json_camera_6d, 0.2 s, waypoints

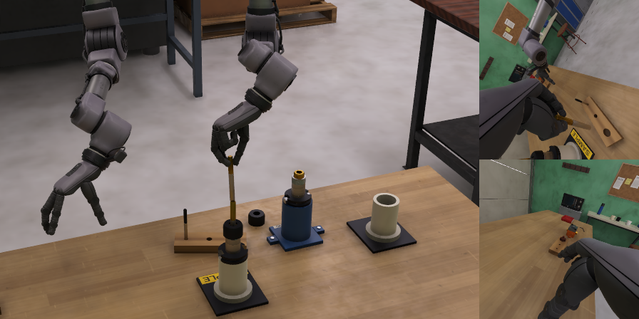R -359 144 1760, 7 99 13, -89 12 -43, 96, tips 15 -12 123, 26 105 124, 5 106 125, -16 106 122, -40 102 103. L -20 1 1801, 0 98 21, 100 -1 5, 4, tips 15 -36 124, 21 -56 126, 5 -54 125, -12 -43 55, -28 -40 51. Camera 1112, 0 -87 -49
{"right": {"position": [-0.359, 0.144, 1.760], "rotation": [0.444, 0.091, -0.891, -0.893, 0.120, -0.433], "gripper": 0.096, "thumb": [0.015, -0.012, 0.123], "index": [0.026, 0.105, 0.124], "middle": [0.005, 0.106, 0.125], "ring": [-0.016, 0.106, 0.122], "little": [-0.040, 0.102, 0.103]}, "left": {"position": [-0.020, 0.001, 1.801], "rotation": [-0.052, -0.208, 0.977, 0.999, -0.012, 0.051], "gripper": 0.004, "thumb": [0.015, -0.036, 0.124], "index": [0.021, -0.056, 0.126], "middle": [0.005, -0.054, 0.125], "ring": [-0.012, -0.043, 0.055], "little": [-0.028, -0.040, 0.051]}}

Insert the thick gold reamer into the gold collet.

{"right": {"position": [-0.359, 0.144, 1.760], "rotation": [0.445, 0.090, -0.891, -0.893, 0.119, -0.433], "gripper": 0.096, "thumb": [0.015, -0.012, 0.123], "index": [0.026, 0.105, 0.124], "middle": [0.005, 0.106, 0.125], "ring": [-0.016, 0.106, 0.122], "little": [-0.040, 0.102, 0.103]}, "left": {"position": [0.023, -0.033, 1.791], "rotation": [-0.193, -0.200, 0.961, 0.980, -0.084, 0.180], "gripper": 0.000, "thumb": [0.017, -0.047, 0.121], "index": [0.020, -0.050, 0.123], "middle": [0.005, -0.050, 0.123], "ring": [-0.012, -0.042, 0.056], "little": [-0.027, -0.039, 0.051]}}
